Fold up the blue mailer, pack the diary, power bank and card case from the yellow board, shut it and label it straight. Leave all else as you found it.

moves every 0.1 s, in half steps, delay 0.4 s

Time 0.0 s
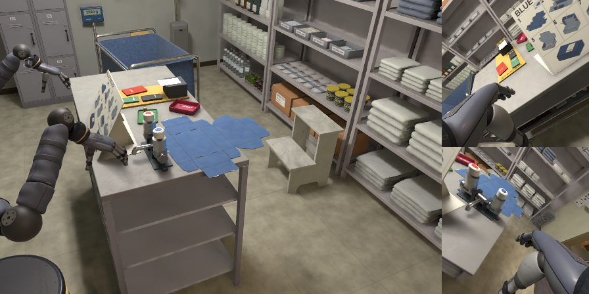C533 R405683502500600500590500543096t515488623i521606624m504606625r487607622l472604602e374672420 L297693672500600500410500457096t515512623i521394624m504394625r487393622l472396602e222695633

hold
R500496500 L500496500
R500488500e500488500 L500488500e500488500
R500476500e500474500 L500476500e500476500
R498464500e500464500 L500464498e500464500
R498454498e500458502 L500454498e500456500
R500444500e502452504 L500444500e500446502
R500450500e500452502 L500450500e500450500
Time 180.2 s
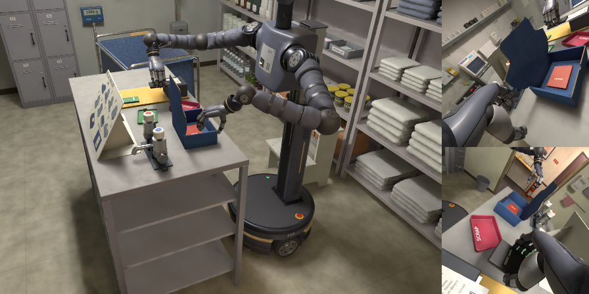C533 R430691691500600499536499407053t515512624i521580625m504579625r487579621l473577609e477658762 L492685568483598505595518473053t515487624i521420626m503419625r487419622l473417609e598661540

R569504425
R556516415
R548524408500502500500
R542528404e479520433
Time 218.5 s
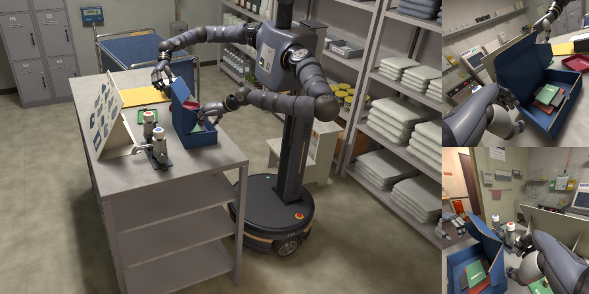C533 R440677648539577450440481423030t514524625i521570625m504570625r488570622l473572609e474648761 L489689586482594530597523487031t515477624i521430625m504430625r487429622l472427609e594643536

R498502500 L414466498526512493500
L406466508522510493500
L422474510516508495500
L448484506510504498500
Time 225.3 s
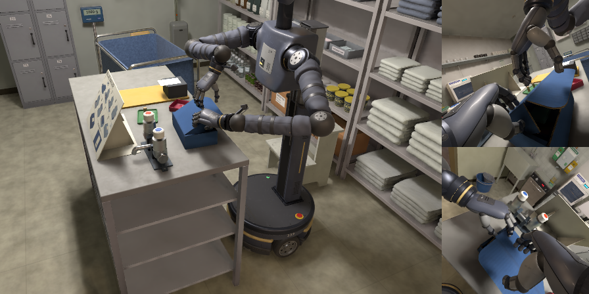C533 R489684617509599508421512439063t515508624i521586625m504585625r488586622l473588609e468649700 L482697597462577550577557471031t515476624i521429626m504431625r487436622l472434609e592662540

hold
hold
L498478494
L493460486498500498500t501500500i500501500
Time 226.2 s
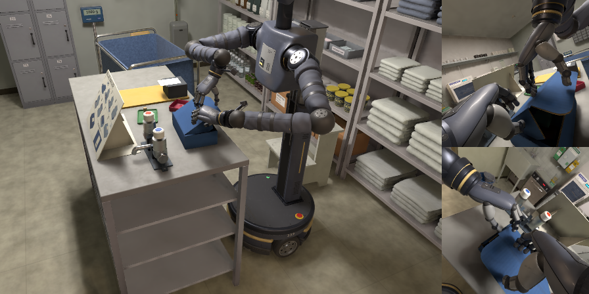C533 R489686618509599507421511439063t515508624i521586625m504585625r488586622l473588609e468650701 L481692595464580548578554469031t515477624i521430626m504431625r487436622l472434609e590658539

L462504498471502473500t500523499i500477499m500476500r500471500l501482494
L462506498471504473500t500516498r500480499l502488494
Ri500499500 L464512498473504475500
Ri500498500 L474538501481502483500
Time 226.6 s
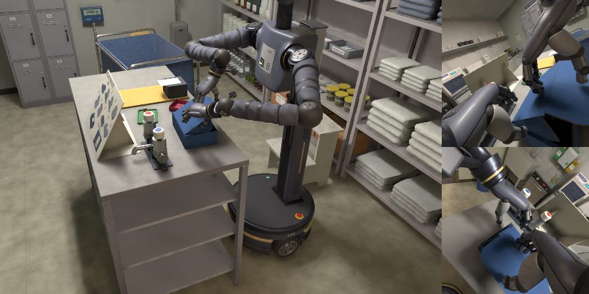C533 R489686618509599507421511439063t515508624i521586625m504585625r488586622l473588609e468650701 L473693594482593531585531458073t515497625i521408626m504410625r487413623l470408608e575651538

L490566504490500490500m500499500
R502502500500502500500 L502572510
R500504500498502504500 L509562514
R498512500491500512500 L507536514
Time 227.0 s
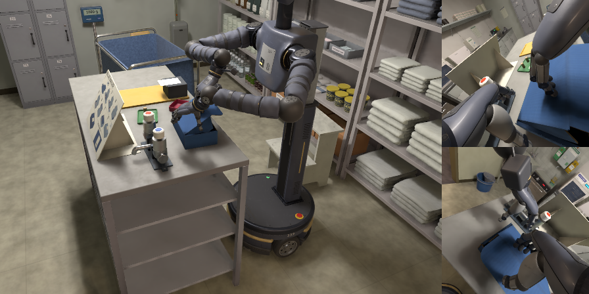C533 R489686618509599507421511439063t515508625i521586626m504585625r488586622l473588609e468650701 L467697593499599513588507453096t515513623i521395625m504394625r487393622l472396602e560649541

R496518502483500523500 L504514510
R496520504477500527500 L506504506
R494522502477500529500t500503500i500499500m500499500 Li502499500
R488526499477500529500t500507500i500497500m500498500r500494500l500494500 L506502504
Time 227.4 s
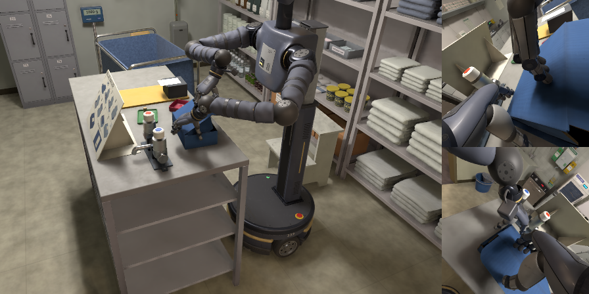C533 R488687617505600504421506439062t515508625i521585626m504585625r488586622l473588609e468651702 L467709595500599512588505453096t515513623i520395624m504394625r487393622l472396602e559654543

R478528495481500525500 L506502506i503500500e500492498
R470526491t500508500 L506502506
R463522490498500502500 Li504502501
R474512491 Li504503501
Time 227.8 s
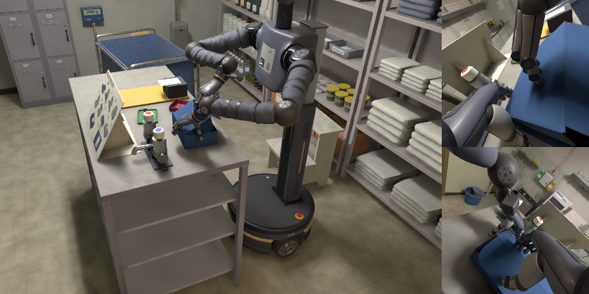C533 R487692617484598488422480441062t516507625i521584626m504585625r488585622l473587610e468655705 L468710595500599512588506453096t515513623i519393624m504394625r487393622l472396602e560654543

R486506495t499505500i500500499 Li504504502
R494502498t499503500i500501500
Rt500502500i500502500m500501500 Li504504502
R496502500t500501500i500502500e498494500 Li504506502
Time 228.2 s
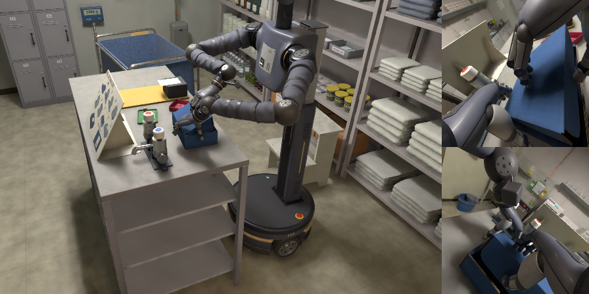C533 R481696615480597484423474441060t516508625i521582626m504584625r488580622l473582609e468657707 L469710595500599512588505454096t515513623i520391623m504394625r487393622l472396602e560653542

R504512504t500501500i500503500m500502500r500506500l500506500
R512520505502500498500t499502500i500502500 L502502504i504506502
R516522505509500488500
R518522505517500479500t498504500 L500502504
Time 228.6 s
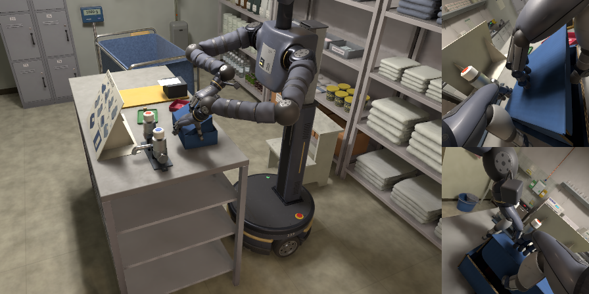C533 R481696615480597484423474441062t516507625i521583626m504584625r488580622l473582609e468656707 L468710595500599512588506454096t515513623i520392623m504394625r487393622l472396602e560653542

R522520507519500475500t498505500 L498502502
R528518509519500477500t499504500 L498502500
R526516509513500483500i500497500m501496500 L498500500i500501500
R522514507508500490500t501500500i500497500 L498498500i498497499
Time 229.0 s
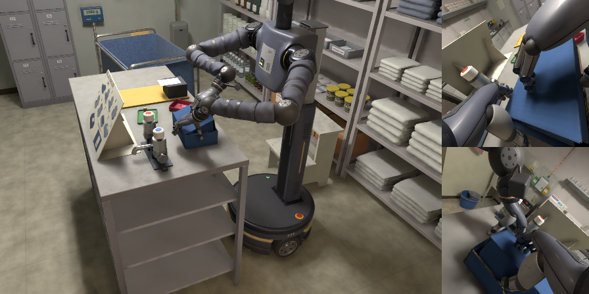C533 R484700616487599490422483440066t515506624i521587625m504588625r488586622l473588609e468658706 L468710595500599512588505454096t515513623i522396625m504394625r487393622l472396602e560653542

R514512505i500497500m500496500e502500496 L498496498i497496499
R508506508500498500500t500499500 L498492494
R499486524492498510500t500499500 L499474480
R492468540485500519500m500498501 L501454468
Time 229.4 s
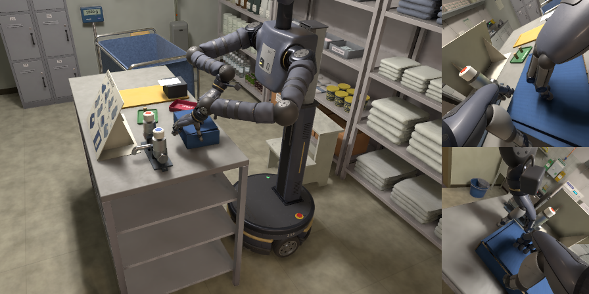C533 R490703618499600499420498440061t515510624i521586625m504586625r488586622l473588609e469659704 L468710595501599512588505453096t515513623i524398625m504394625r487393622l472396602e559653543

R490462543483500521500i500501500m500501500 L501452468
R492470534487500517500 L501464474
R495484518492500510500 L499480484
Ri500501500m500501500 L500494494
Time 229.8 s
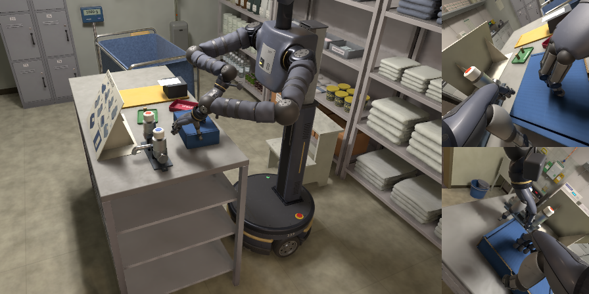C533 R490700623492599494421490439060t515509624i521584625m504584625r488586622l473588609e468658709 L467705591500599512588505453096t515513623i521394624m504394625r487393622l472396602e561651542

hold
hold
hold
hold
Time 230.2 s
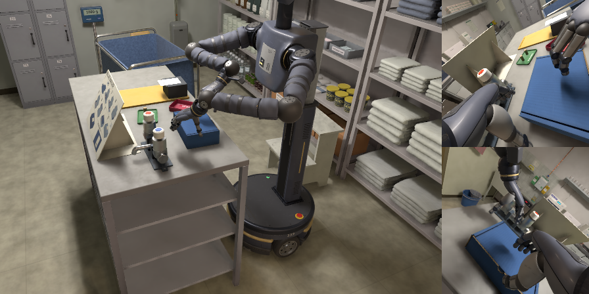C533 R488696627483598487423479440061t515509624i521585625m504585625r488586622l473588609e467657714 L468700588500599512588505453096t515513623i521394624m504394625r487393622l472396602e562649541

hold
hold
L498500502
hold
hold
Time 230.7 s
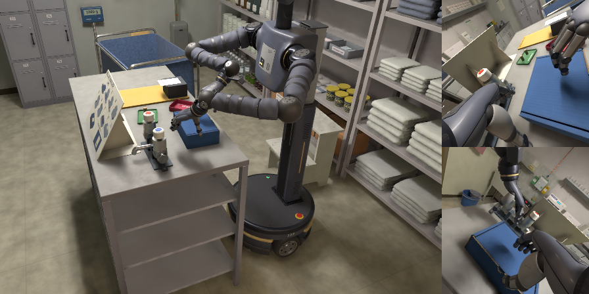C533 R488696627484598487423479440062t515509624i521585625m504585625r488586622l473588609e467657713 L468700588500599512588505453096t515513623i521394624m504394625r487393622l472396602e562649541

hold
R480502511502492498500t500491500i500508500m500508500r500509500l499507497 L517496515500502506500t500492502i500508501m500508500r500508500l500506503
R457504522502484494500t500483500i500517500m500517500r500517500l499513494 L535494530503506512500t500488502i500512501m500512500r500512500l500509505
R434506535504476492500t500481499i500519499m500520500r500519499l500513495e491470603 L554490548505508516500t500488501i500513501m500512500r500511500
R420506542504470490500t500487498r500513499e497464616 L565486559507508520500t500489500i500512500m500512500r500511500l500506503
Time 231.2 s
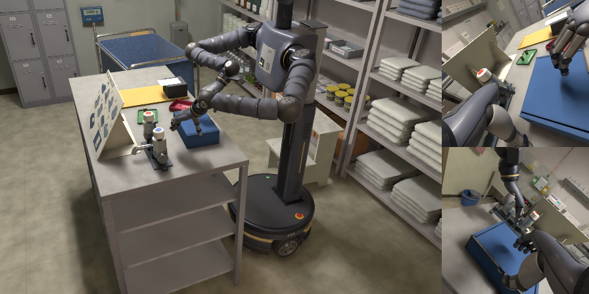C533 R488696627484598487423479440062t515509624i521585625m504585625r488586622l473588609e467657713 L467700588500599512588505453096t515513623i521394624m504394625r487393622l472396602e561649541

R412508546503466488500l500503499e507464616 L569486563507508522500t500490500i500505500m500510500r500510500l500508503
R412508544503466488500l499502499e513466598 L569488563507510522500t500496500i500504500m500505500r500504500l500504502
R416508542502468490500l499502499e513464575 L565490561507510520500t500496500i500503500m500503500r500504500l500503501
R420508540502470490500e510466552 L561494555507508518500t500493500i500505500m500502500l500503500
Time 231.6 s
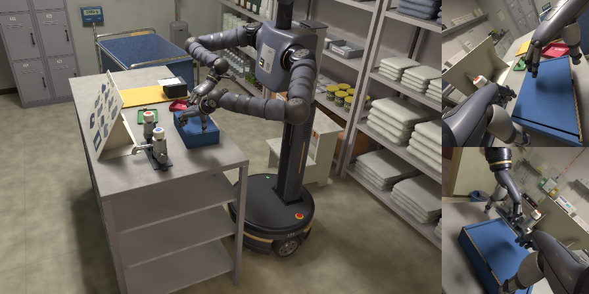C533 R476698633491599488433485428096t515489624i521604625m504605626r487605622l473602604e466652732 L477698597490598515584516449076t515499625i521409626m504407625r487406622l472405607e571650538

R422510538502472490500 L550504546505506516500t500499500i500502500m500501500
R428516535502474492500 L538518536505506514500t500491500i500505500m500503500
R453536524502482496500 L517540521t500502500i500499500m500500499
R485554515502488498500 L498554504502502502500m500500499l499496499e494516504
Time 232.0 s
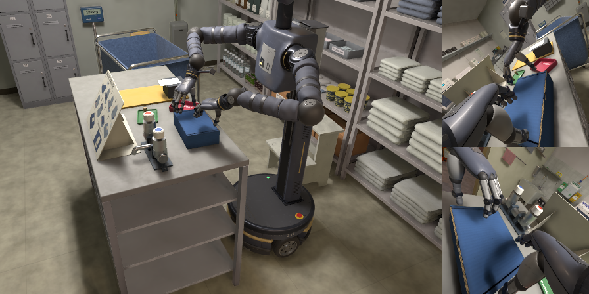C533 R458700643502599490451492413096t515488623i521604625m504607625r487607621l472603603e468644749 L491696610476595520577531445063t515492625i521415626m504414625r487413622l473412610e583650537

R513542525504488498500 L477544479500504500500m500499500
R528516545506482498500 L464522458500506500500l499496499
R537502554506478498500 L460506452500508500500l500496499
R540500552508476498500 L458500454500508500500t497500499
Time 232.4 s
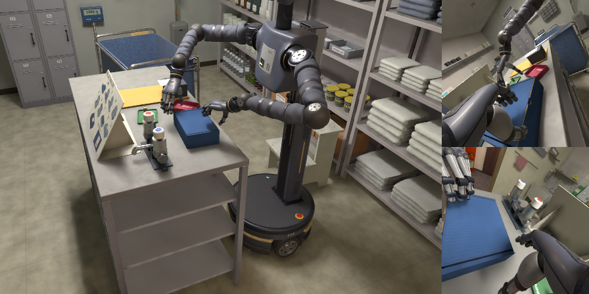C533 R448707648508599492463495407096t515488623i521604625m504607625r487607621l472603603e469645752 L495703615471593523573537443060t515490625i521416626m504415625r487414622l473415610e585654538

R542500544508474498500 L454498460500508500500l500498499
R546498536506472498500i502500500 L450500462500508502500t497498500
R555498525502472500500i502501500 L446500468500510502500t497498500
R563500513500472500500e507496512 L445498473498510500500t497497500
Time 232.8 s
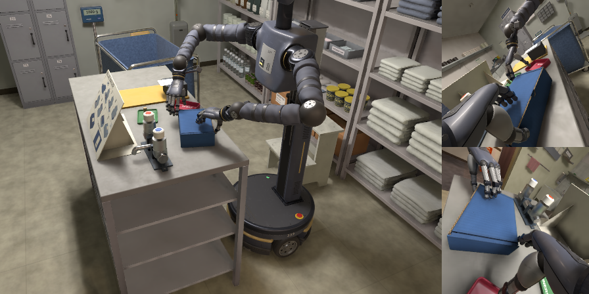C533 R455709659510599497477499403096t515488623i520606624m504607625r487607621l472603603e473644759 L487706606472593525570537440064t517493625i521415626m504415625r487414622l472411609e581650537

R566500497500472500500i502502499 L441498477498510500500l499498499
R563500485500472498500i502502499 L439500477500508500500
R563500473502474498500i502503499 L437502483500508500500t500497500
R558500465502476500500 L435500489500510502500t500497500l500497499e439514521
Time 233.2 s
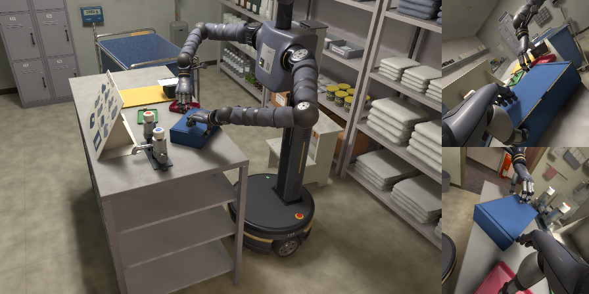C533 R466708664510599501497501400096t515488623i520604625m504607625r487607621l472603603e475644764 L476706599474593526566537435064t514494624i521415626m504415625r487414622l473413610e574654539

R554498461500476500500i501503499 L438498501500510502500l500497499
R546496464500478500500 L442496505500510500500t501497500
R529482483500486500500i499500500 L464484498
R510466504e498476502 L491466486
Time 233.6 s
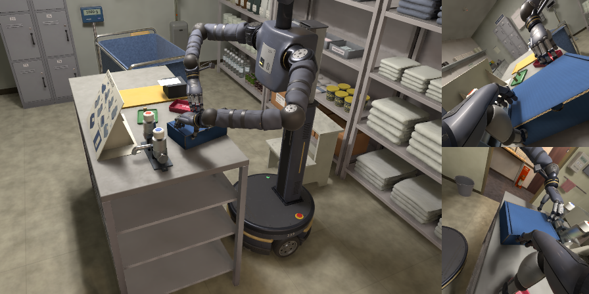C533 R480708660510599504516502401096t515488623i522605624m504606625r487607621l472603603e472645759 L463706595475593528561537431063t513493624i521415626m504415625r487414622l473414610e562658543

R505442516i499499501 L518442491498500502500
R509424520 L532428507t501501500
R513426523 L537432520
R515442525 L533448526t501502500e521466485
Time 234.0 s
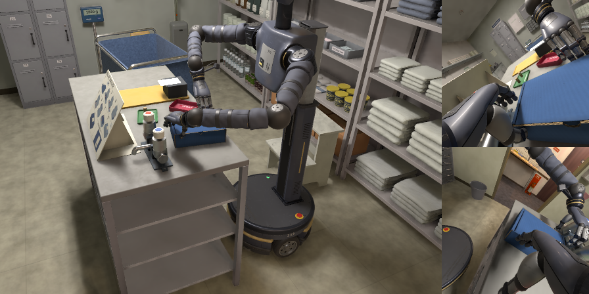C533 R486705656509599505526502404096t515488623i522607624m504606625r487607621l472603603e470643754 L454702595477593530558537428061t514490624i521415626m504415625r487414622l473414610e554658546

R509468516 L521472517l499497499
R502488506
L500502500
hold
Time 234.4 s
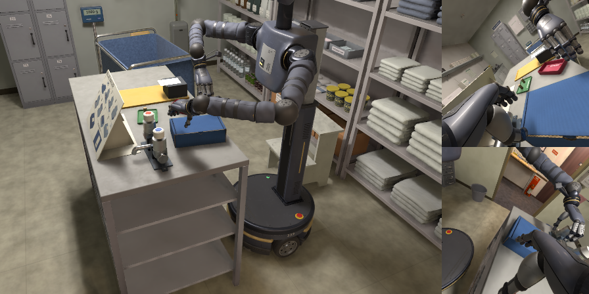C533 R488690660509599505526502404096t515488623i521604625m504607625r487607621l472603603e472637760 L462689598476593529558537427061t515491624i521415626m504415625r487414622l473414610e560651542

Ll499497499
hold
hold
Ll499496499
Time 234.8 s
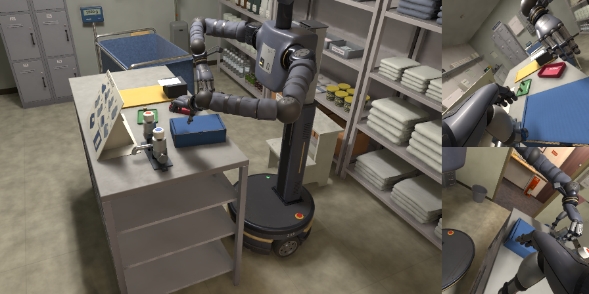C533 R489689661509599505526502404096t515488623i521604625m504607625r487607621l472603603e473636761 L462688598476593529558537428062t515492624i521415626m504415625r487414622l473414610e561650541

hold
Ll499497499
Ll499498499
R500500500 Ll500499500
Ll500501500
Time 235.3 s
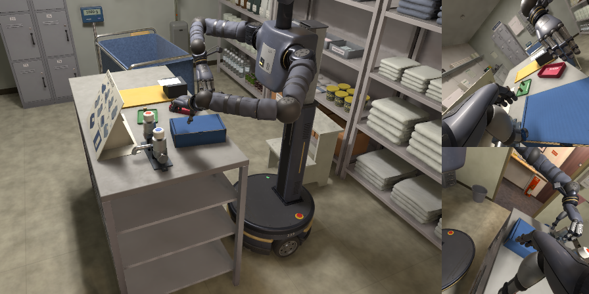C533 R489689661509599505526502404096t515488623i521604625m504607625r487607621l472603603e473636761 L462688599476593529558537428062t515492624i521415626m504415625r487414622l473413610e561650541

hold
hold
Lt500502501i499497501m500505499r500501500
Lt500508501i498490501m500521490r500516496l501507501
